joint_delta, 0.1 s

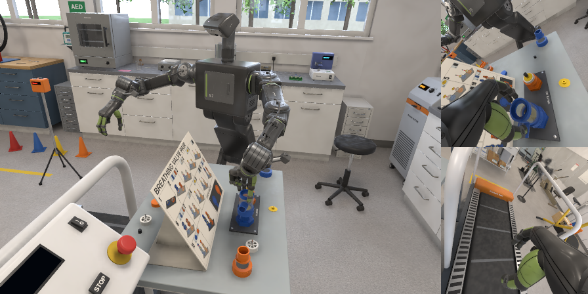R joints 21 68 -14 120 -128 78 -137, 455 -364 180, 1 3 -100, 99 -15 1, 64, tips 15 7 124, 24 86 126, 6 86 125, -10 41 66, -22 39 59. L joints 82 31 -83 25 109 -113 -137, 525 354 133, 0 0 -100, 71 71 0, 56, tips 15 -11 124, 24 -82 125, 6 -83 125, -10 -40 64, -21 -38 58. Torso joints 459. Base. Camera 1289 674 692, -79 -44 -43, -50 87 3

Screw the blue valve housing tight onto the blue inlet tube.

R499501501501500500501499t500500500i500500500m500500500r500500500l500500500 L463624556678571637784499t500500500i500499500m500500500r500500501l500500501 B500500500
